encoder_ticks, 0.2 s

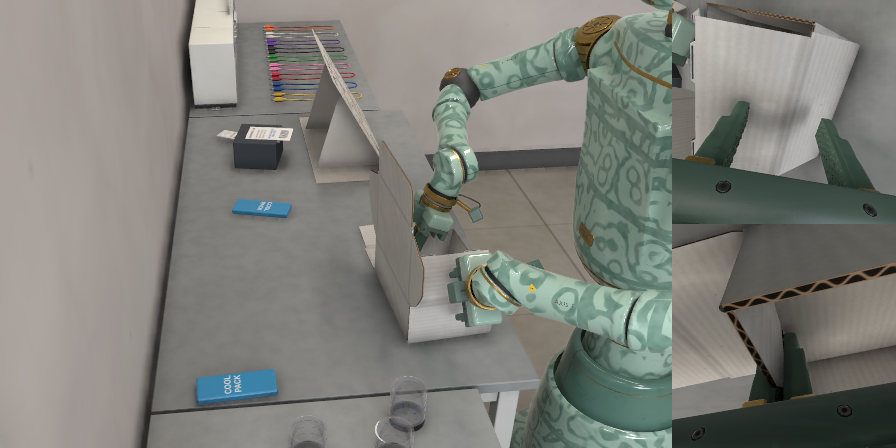R joints 68 34 -91 111 66 -92 106, 465 -106 31, 39 4 -92, -9 100 0, 3. L joints 64 60 -79 110 120 -50 47, 431 140 106, 6 -75 -66, -5 65 -75, 61. Torso joints 327. Base. Camera 759 1128 856, -10 -85 -51, -99 11 1
2826,2429,1010,3310,2800,1000,3249,3,2771,2726,1151,3299,3417,1483,2588,61,327,0,0,2048

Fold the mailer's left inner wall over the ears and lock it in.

2827,2427,1010,3304,2809,1000,3246,0,2798,2677,1114,3301,3317,1486,2691,57,327,0,0,2048
